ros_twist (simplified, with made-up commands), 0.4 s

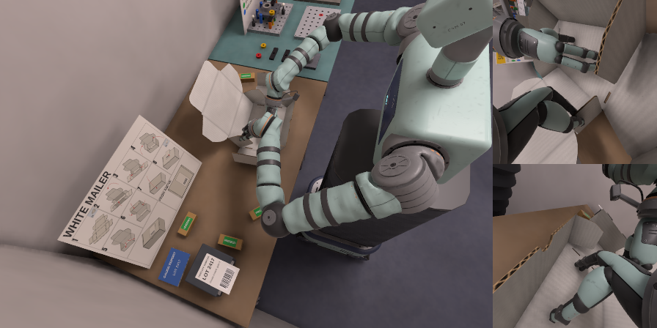R 428 -30 13, 5 2 -100, 5 100 2, 81, tips 13 -7 103, 18 88 105, 3 90 105. L 511 67 72, 60 37 -71, -26 93 27, 0, tips 13 -37 104, 14 -46 105, 5 -38 53. Base. Camera 228 515 896, 25 -38 -89, -93 -34 -12

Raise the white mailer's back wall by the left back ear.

right_twist: {linear: {x: 0.000, y: -0.001, z: 0.000}, angular: {x: -0.01, y: 0.00, z: -0.02}}
right_gripper: {position: 0.069}
right_thumb: {thumb_x: 0.000, thumb_y: 0.000, thumb_z: 0.000}
right_index: {index_x: 0.000, index_y: 0.000, index_z: 0.000}
right_middle: {middle_x: 0.000, middle_y: 0.000, middle_z: 0.000}
left_twist: {linear: {x: -0.018, y: -0.001, z: -0.012}, angular: {x: -0.10, y: -0.16, z: -0.07}}
left_gripper: {position: 0.000}
left_thumb: {thumb_x: 0.000, thumb_y: 0.000, thumb_z: 0.000}
left_index: {index_x: 0.000, index_y: 0.000, index_z: 0.000}
left_middle: {middle_x: 0.000, middle_y: 0.000, middle_z: 0.000}
cmd_vel: {linear: {x: 0.000, y: 0.000}, angular: {z: 0.000}}
